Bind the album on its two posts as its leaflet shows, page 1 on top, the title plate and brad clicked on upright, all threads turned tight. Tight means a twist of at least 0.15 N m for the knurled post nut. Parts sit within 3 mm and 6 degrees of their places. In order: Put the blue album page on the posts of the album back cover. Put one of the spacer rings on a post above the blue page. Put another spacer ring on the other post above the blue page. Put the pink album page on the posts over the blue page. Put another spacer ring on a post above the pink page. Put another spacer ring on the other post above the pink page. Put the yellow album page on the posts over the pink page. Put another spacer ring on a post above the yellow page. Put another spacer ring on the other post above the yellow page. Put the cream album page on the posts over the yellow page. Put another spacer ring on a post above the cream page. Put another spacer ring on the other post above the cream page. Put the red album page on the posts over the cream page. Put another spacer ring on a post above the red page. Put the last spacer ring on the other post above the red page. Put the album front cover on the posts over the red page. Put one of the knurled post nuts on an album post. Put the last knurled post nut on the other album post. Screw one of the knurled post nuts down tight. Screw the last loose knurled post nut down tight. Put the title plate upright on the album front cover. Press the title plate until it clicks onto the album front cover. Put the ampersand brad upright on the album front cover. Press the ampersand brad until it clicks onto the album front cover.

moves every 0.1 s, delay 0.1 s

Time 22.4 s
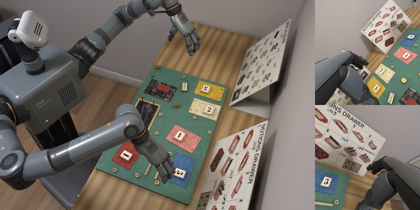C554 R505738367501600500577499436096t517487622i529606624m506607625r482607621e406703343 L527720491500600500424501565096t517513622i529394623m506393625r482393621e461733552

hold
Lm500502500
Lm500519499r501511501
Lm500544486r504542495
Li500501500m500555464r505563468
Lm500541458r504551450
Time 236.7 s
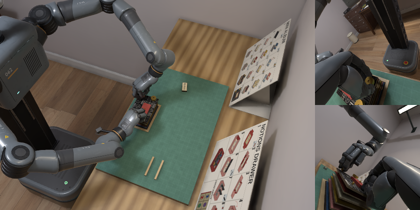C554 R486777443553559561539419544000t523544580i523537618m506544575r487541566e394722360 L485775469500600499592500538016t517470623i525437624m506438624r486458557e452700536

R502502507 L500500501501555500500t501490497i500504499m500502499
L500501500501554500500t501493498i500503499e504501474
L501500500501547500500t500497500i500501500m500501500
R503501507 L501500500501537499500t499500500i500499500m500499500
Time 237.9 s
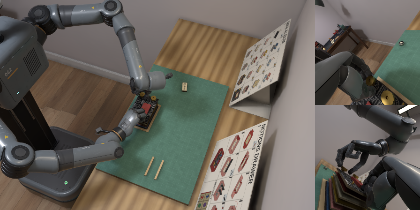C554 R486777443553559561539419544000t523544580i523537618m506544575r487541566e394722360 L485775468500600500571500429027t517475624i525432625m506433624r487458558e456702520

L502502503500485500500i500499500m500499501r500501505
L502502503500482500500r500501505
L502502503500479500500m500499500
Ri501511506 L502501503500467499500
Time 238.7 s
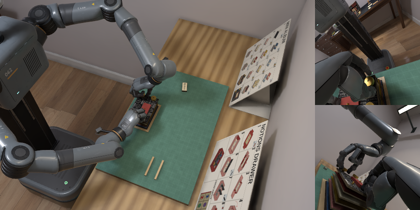C554 R486777443553559561539419544000t523544580i523537618m506544575r487541566e394722360 L485776469501600501600499504029t517476624i526431625m506430624r487460566e454701528

L501500503499446500500e483487541
L501500502499446499500
L501500502498446499500
Ri501510505 L500501502498448499500e475483535
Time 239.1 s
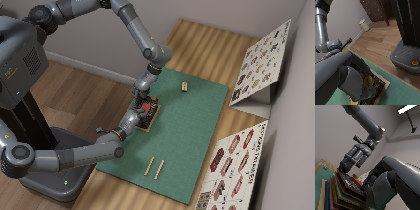C554 R486777443553559561539419544000t523544580i523536618m506544575r487541566e394722360 L485775469501600502565498576029t517476624i526431625m506430624r487460566e447696545

L500501502499452499500
L500500501499460499500e482480516
L500500500498469499500
Ri501510505 L500501500499474499500
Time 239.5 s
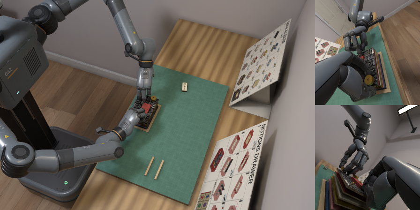C554 R486777443553559561539419544000t523544580i523536617m506544575r487541566e394722360 L485776470500600502498498600029t517476624i526431625m506430624r487460566e438689557

Ri501509505 L500501501499475500500
L500501500499475500500
Ri501508505 L499501500499474500500
L500501501499472500500
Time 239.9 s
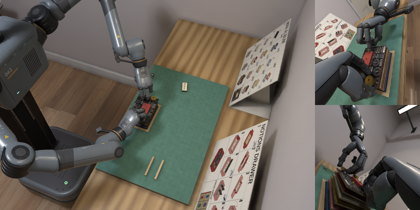C554 R486777443553559561539419544000t523544580i523536617m506544575r487541566e394722360 L484776469501600501460499592029t517476624i526431625m506430624r487460566e434686560

L501501501499472500500
L501501500500467500500
L502501500500457499500
Ri501509505 L502500499499449499500
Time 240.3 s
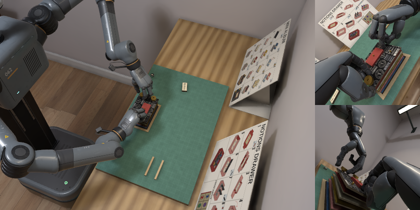C554 R486777443553559561539419544000t523544580i523536618m506544575r487541566e394722360 L484776470500600501429499570029t517476624i526431625m506430624r487460566e434691562

L502500499499447499500
L503501499499446499500e529508463
Ri501510505 L503501500500445500500
L502500500500445500500
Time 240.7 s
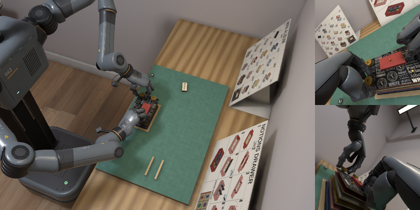C554 R486777443553559561539419545000t523544581i523536618m506544575r487541566e394722360 L484776469501600499400500491029t517476624i526431625m506430624r487460566e443696552

L501501500500445500500e521509456
Ri501511505 L501501501501449500500t500494500i500505500m500505500
L501500501501456501500
Ri501511505 L501501501500468501500i500505500m500505500
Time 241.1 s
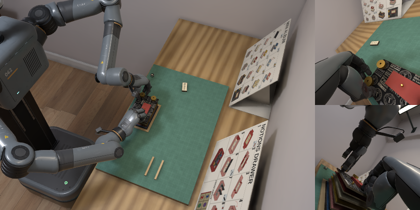C554 R486777443553559561539419544000t523544581i523537618m506544575r487541566e394722360 L485775469502600500438501422027t517475624i525432625m506431624r487460566e452700535

L501501501500485501500i500502500m500501500
L500501501t501494498i500503499m500502499r500500498
Lt501489497i500505498m500504498r500500497
Lt501490497
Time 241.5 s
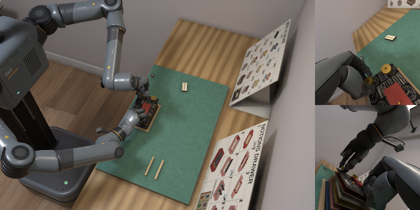C554 R486777443553559561539419544000t523544580i523536618m506544575r487541566e394722360 L485775469501600500463501407019t517471624i525435625m506435625r487460566e454702529

L501501501500507501500t501490497i499507498m500505498r500500497e499494503
L501501502500521500500t501488496r500500497
L501500502500536500500t501491497r500500497
L501501502500547501500t501492498i500506499m500503499r500500497
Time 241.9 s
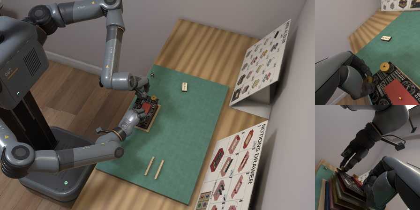C554 R486777443553559561539419544000t523544580i523537618m506544575r487541566e394722360 L485776469501600501450501414016t517468623i525435624m506436624r487460562e453700531

L501501502500552501500t501491497m500504498e483489539
L501500502500554500500t501488496i500506498m500505498r500499497
L501501502500554500500i499507498
L501501503500554501500t501487497i499508498e471490541
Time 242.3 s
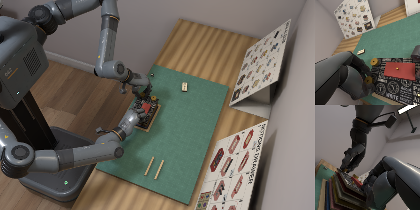C554 R486777443553559561539419544000t523544580i523537618m506544575r487541566e394722360 L484776469501600501404501473016t517469623i525436624m506436623r487459559e446697547

L501501503499555501500t501487496r500499499
Ri501510505 L502501503499554501500
L502501503500548501500e485486512
L502501503499538501500t500489497i499507498m500505499r500499499
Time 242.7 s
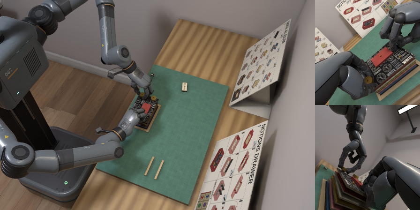C554 R486777443553559561539419544000t523544580i523537618m506544575r487541566e394722360 L484776469501600501415500552015t517468623i525436625m506436624r487458557e435693561

L503501502499529501500
L503501502500526501500t500490498
L503501502500526501500t500491498i500506498m500504499
L503501502500525500500t500492498i500505499m500503499
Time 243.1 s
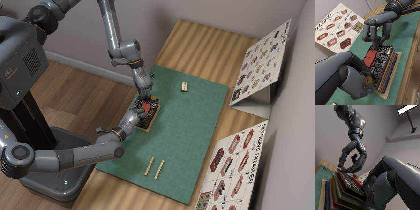C554 R486777443553559561539419544000t523544580i523537618m506544575r487541566e394722360 L484776469500600501451500587016t517468623i525436625m506436624r486457556e433687561

L503501502501524500500t500494498i500504499m500502499
L503501502501525500500t499495498i500503499m500501499
Ri501509505 L503501502500526501500t499497499r500500501
L503502502501533501500t499495499i500504499m500501500r500501502
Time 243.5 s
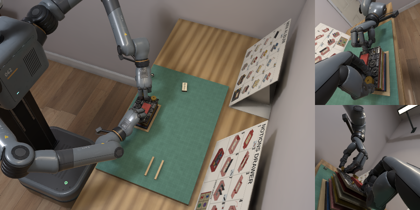C554 R486777443553559561539419544000t523544580i523537618m506544575r487541566e394722360 L484776469501600501487500599017t517469623i525435625m506436624r486457556e436686557

L502501502501543501500t499491498i500506499m500503500
L502501501501549501500t500487496i499508498m500505498
L502502501501552501500r500499499e525519466
L502502501501555501500t500491497i500506498m500504498
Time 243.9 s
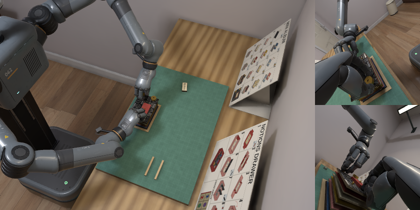C554 R486777443553559561539419544000t523544580i523536618m506544575r487541566e394722360 L485775469501600500545499589016t516468623i525436625m506436624r487458558e444693550

Ri501510505 L502501501501555501500t500493498m500503499e521513457
L501501501501555501500m500502499
L501501501502555501500t501491498e513509459
Ri501511505 L501501500502555501500t501490497m500503499
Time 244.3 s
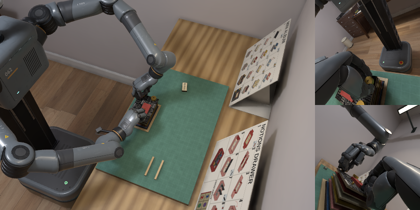C554 R486777443553559561539419544000t523544580i523536618m506544575r487541566e394722360 L485776469501600499596499527016t516469623i525436624m506437624r486457557e453699533

L501501500501555500500t501489497e506502470
L501501500501550500500t500495499i500503500m500501500
L500501501502543500500t499500500i500501500m500499500
L500501501502529500500t499502500i500499500m500499500
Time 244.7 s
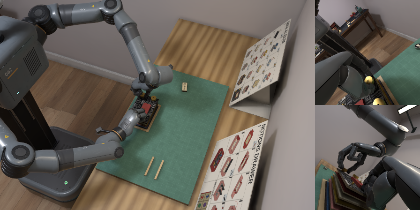C554 R486777443553559561539419544000t523544580i523537618m506544575r487541566e394722360 L485776469500600499586499449016t517469623i525436624m506437624r486457557e456701521

L501501501501513500500t499502500m500498500
Ri501510505 Lt499502500i500498500m500497500
Lt500503500i500497500m500496500
Lt500502500m500498500
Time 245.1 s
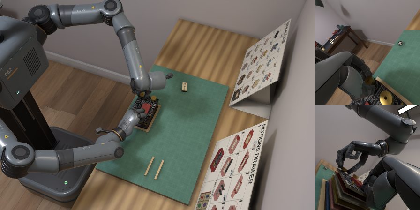C554 R486777443553559561539419544000t523544580i523537618m506544575r487541566e394722360 L485776469500600500570500429021t516472623i525434625m506435624r486457557e456701519

Lt500502500m500499500r500501502
Ri501510505 Lt500502500m500499500r500502506
Ri501509505 L502501503i500499500m500499501r500503507
Lt501501500m500499501r500501506
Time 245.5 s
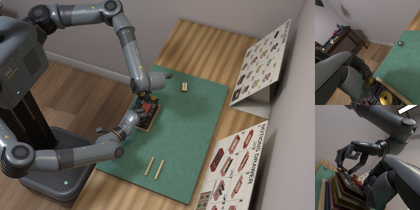C554 R486777443553559561539419544000t523544580i523536618m506544575r487541566e394722360 L485776469500600500570500429026t516474623i525432625m506432624r487458559e456701519

L502501503r500500504
hold
Lr500500502
L501501501500499500500
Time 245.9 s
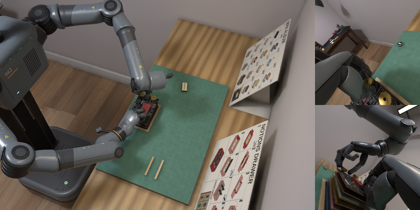C554 R486777443553559561539419544000t523544580i523536618m506544575r487541566e394722360 L485776469500600500570500429028t517475623i526431625m506431625r487459566e456701519

L501501501500493500500e500496498
L500501500499486500500
L501500500499482500500
L501500501499480500500
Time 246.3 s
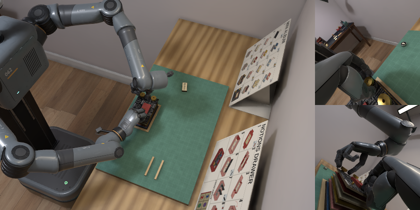C554 R486777443553559561539419544000t523544580i523537618m506544575r487541566e394722360 L485776469501600500577500437028t517475623i526431625m506431625r487460567e456700519

L501501502499468500500
L501502503500454500500e497500519
L501501503500447500500
L501500503499445500500e491493535
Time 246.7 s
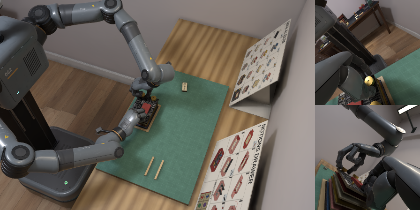C554 R486777443553559561539419544000t523544580i523536618m506544575r487541566e394722360 L485776469501600500598499481028t517475623i526431625m506431625r487460567e455701524

L501501503499446500500
L502500502499446500500
L501501502498446500500e479486542
L500500502498446500500
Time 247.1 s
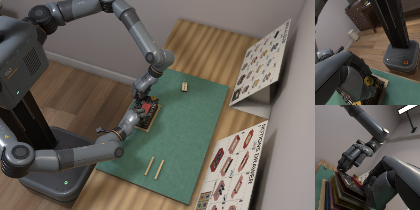C554 R486777443553559561539419544000t523544580i523536618m506544575r487541566e394722360 L485776469501600501580499560028t517475623i526431625m506431625r487460567e450698541

L500500502499448500500
L501501502499451499500e477481527
L501501501499459499500
L500500500499469499500e487483509
